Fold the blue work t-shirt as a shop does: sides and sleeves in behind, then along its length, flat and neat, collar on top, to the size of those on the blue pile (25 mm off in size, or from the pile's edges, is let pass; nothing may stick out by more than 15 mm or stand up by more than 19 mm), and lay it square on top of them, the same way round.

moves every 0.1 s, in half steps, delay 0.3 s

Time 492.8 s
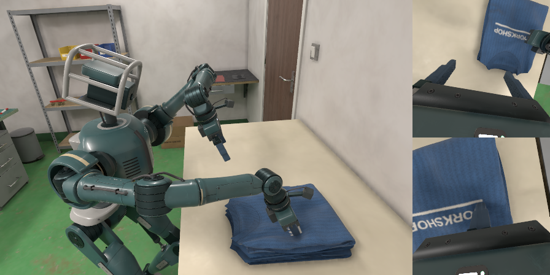C526 R558654393544590501504500400000e462596372 L511608443538593501505500400110e495559517

R509506499
R507506499
R505506498
hold
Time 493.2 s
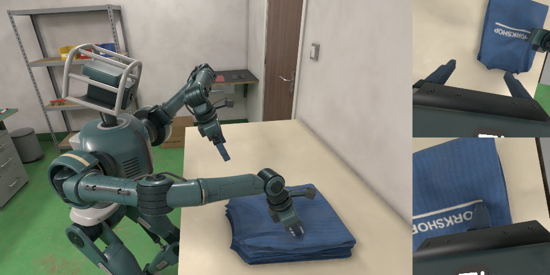C526 R560654393544590502504500400000e463597374 L511608443538593501505500400110e495559517

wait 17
R501506498
R499506497
R496506498
R496504498
R496504498
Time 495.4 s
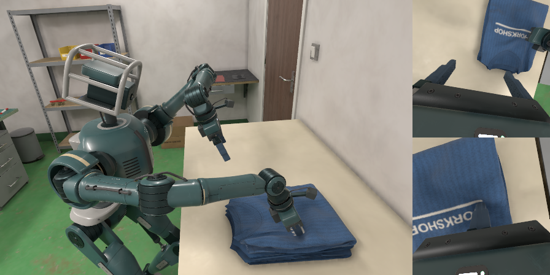C526 R560654393544590502504500400000e463597374 L511608443538593501505500400110e495559517

R494502498
R494500498
R496498498
R498494499
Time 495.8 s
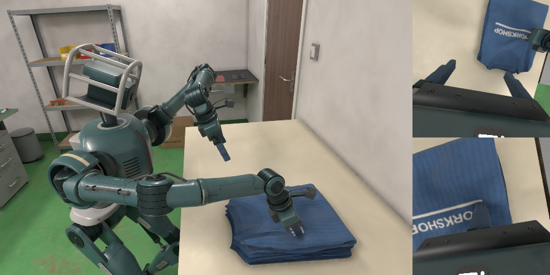C526 R560654393544590502504500400000e463597374 L511608443537593501505500400110e495559517

R498490499
R496488498
R496484500500500500510
R496480500500500500507
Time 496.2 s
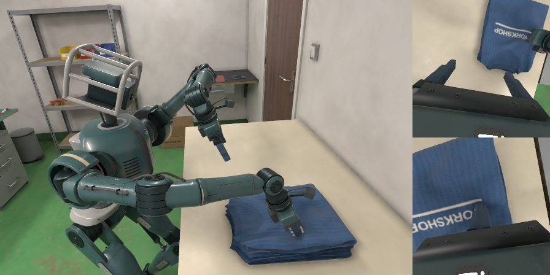C526 R559653393544590501504500400000e462596373 L511608443537593501505500400110e495559517

R494476499500500500505
R493472497
R490470498500500500504e490476493
R486468496e487474490
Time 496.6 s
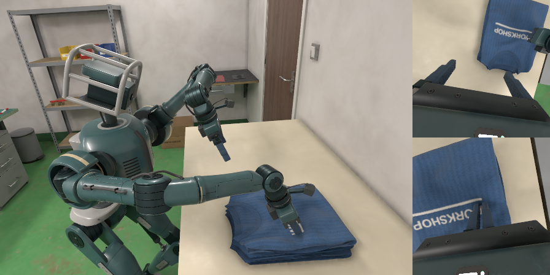C526 R558650393544590501504500400004e462594372 L511608443537593501505500400110e495559517

R482466497500500500515e484474487
R473462491
R465458490501500503522
R457454488
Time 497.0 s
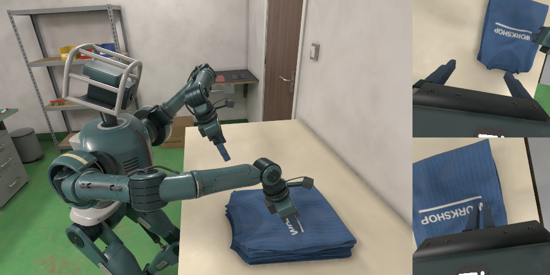C526 R556644392544590501504500400010e460590371 L511608443537593501505500400110e495559517

R455454489501500503522
R454454487
R454454487500500504521
R452454486
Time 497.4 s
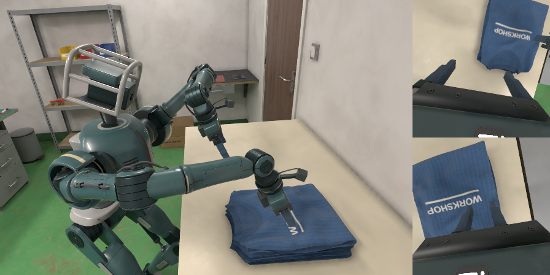C526 R549636390543590502504500400040e454584365 L511608443537593501505500400110e495559517

R453456488499500502514
R455462487499500502500
R457466488500500504508
R457470488
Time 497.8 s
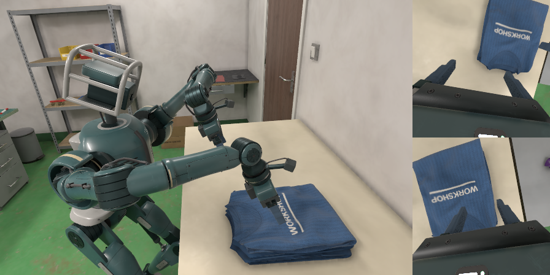C526 R539626387542591502504500400070e446578359 L511608443537593501505500400110e495559517

R456472490501500503508e464480482
R456472490
R457472488499500502508
R457472488
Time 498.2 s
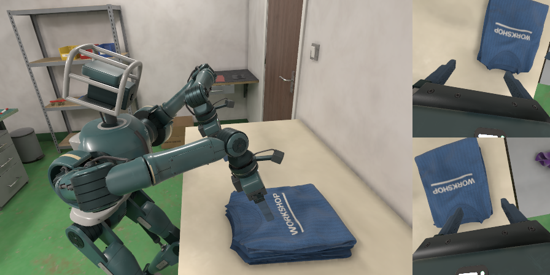C526 R530618385540592501504500400086e439574355 L511608443537593501505500400110e495559517

R457472488501500503509
R456472490500500504500
R461476490
R476484494
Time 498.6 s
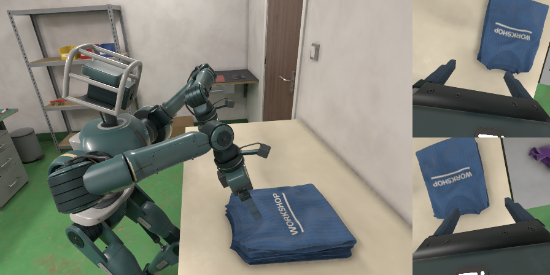C526 R520612382539592501504500400106e429570350 L511608443537593501505500400110e495559517

R490494498
hold
hold
L504518495500500504484
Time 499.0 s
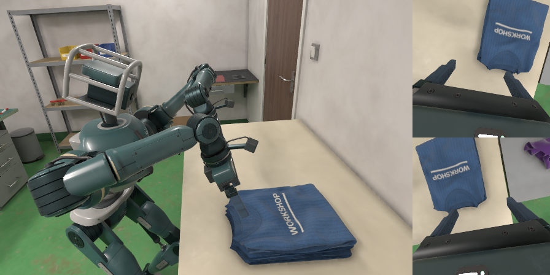C526 R514608380538593501504500400110e425570348 L511608443537593501505500400110e495559517

L508536491500500511469
L514548488501500513500
L513548490500500515466
L511546489501500513500
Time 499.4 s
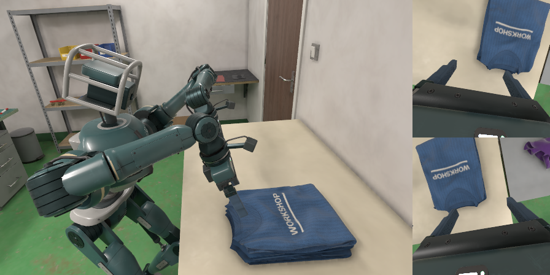C526 R513607380538593501504500400110e425570348 L511611443536593502505500400101e496560517

L511546489499500513468
L511546489499500513500
L513546490498500514470e514524493
L511544489498500514500
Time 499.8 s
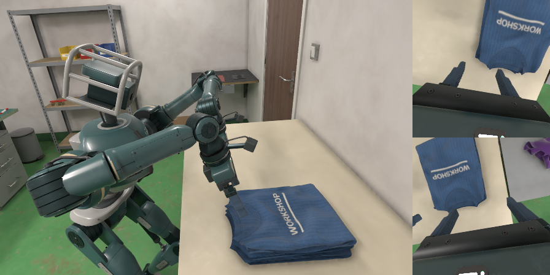C526 R513607380538593501504500400110e425570348 L514620441526597502505501400065e500565514

L511544489498500514472
L511544489498500514500
L510544491501500513485
L509540493500500511500
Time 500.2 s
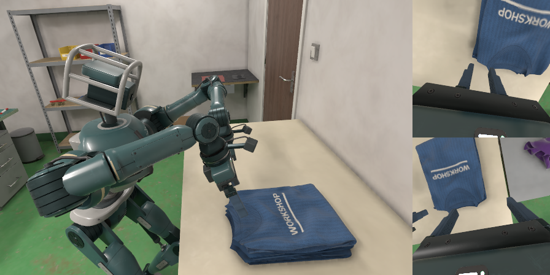C526 R513608380538593501504500400110e425570348 L516630439516599501505500400029e503571513

L509538493501502509500
L509536495499500508500
L506536496499500508491
L505532498499500508500
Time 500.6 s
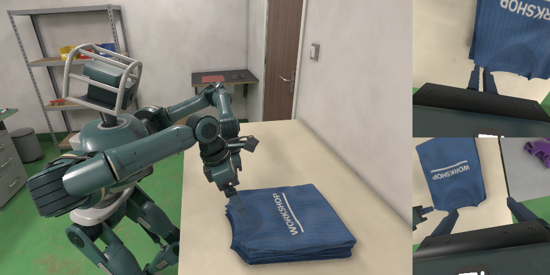C526 R513607380538593501504500400110e425570348 L519639437507600500505500400009e506577511

L505528498499500506500
L505524498500500504500
L503520499
L500516500
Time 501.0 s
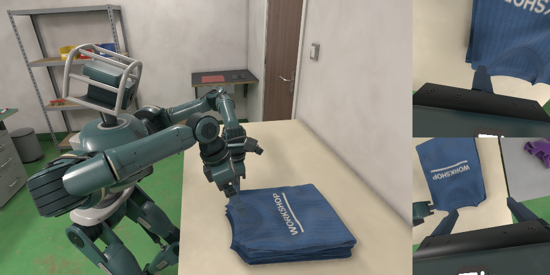C526 R513607380538593501504500400110e425570348 L520646436501600500505500400000e508582510

L500514500
L502514501
L500514500
L500512500
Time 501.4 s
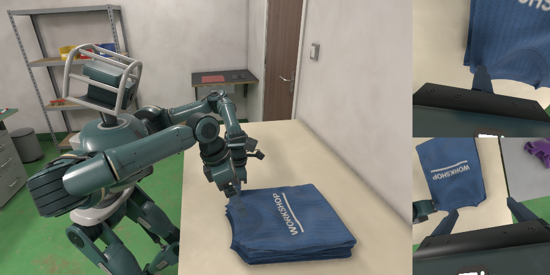C526 R513607380538593501504500400110e425570348 L520650436500600500505500400000e509585509

L500512500
L500514500
L500514500
L500514500
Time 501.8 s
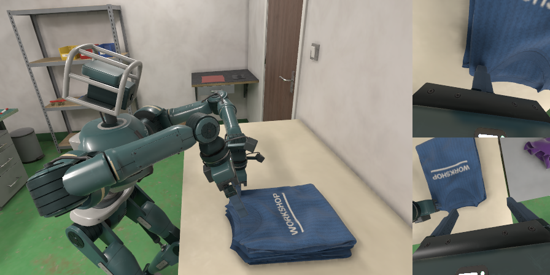C526 R513607380538593501504500400110e425570348 L521653436500600500505500400000e510586509

L499512502
L499508502
hold
hold
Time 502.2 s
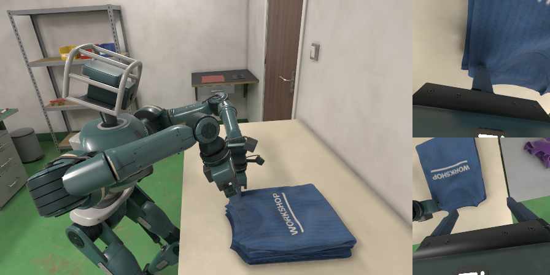C526 R513607380538593501504500400110e425570348 L520656436500600500505500400000e510588509

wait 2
L501504503
hold
L500504504
L500504504
L501504507
L501504507
L501504509
